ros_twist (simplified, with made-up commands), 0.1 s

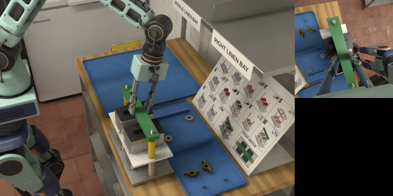R 403 -308 216, -22 1 -98, -98 1 22, 38. Base. Camera 102 -1122 970, 29 72 -64, 93 -37 0

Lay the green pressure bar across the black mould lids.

twist: {linear: {x: 0.000, y: 0.001, z: -0.036}, angular: {x: 0.00, y: 0.00, z: 0.00}}
gripper: {position: 0.028}
cmd_vel: {linear: {x: 0.000, y: 0.000}, angular: {z: 0.00}}
